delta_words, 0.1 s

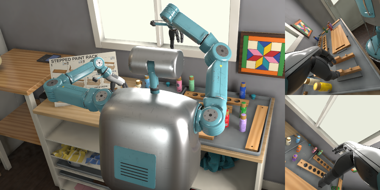R 106 647 1486, 0 100 0, 42 0 91, 96, tips 15 -12 123, 23 106 124, 6 106 125. L -217 943 1534, 0 100 0, -100 0 8, 28, tips 15 -26 124, 24 -68 125, 6 -68 125. Base. Camera 1082, -5 53 85, 100 10 0

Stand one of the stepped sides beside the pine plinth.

R right 0t500500500i500500500m499500500 L right 5 down 13 away 2 cw 10 open 1t500500500i500500500m500500500 B500500500
